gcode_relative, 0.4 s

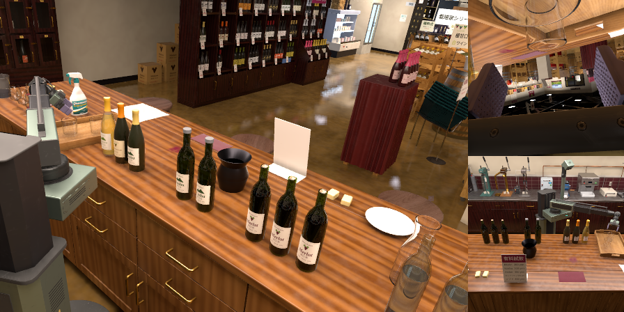R 733 341 165, 36 -61 -70, 86 50 0, 94. Base. Camera -963 -772 852, 90 10 -43, 16 -98 9

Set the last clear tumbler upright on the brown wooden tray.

G91 G1 X-0.1 Y0.2 Z38.0
